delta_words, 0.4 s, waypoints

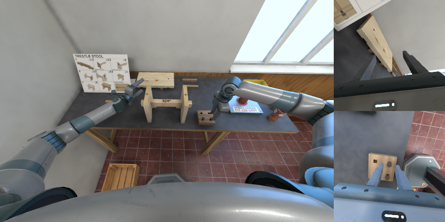R 307 618 407, 0 100 0, -3 0 -100, 40. L -192 571 649, 41 20 89, 25 -96 10, 90. Base. Head -4 54. Camera 701, 0 81 58, 100 0 0

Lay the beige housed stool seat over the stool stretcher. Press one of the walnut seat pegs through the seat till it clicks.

R right 1 L right 42 down 63 away 76 tipnear 5 cw 1 tipright 14 B500500500
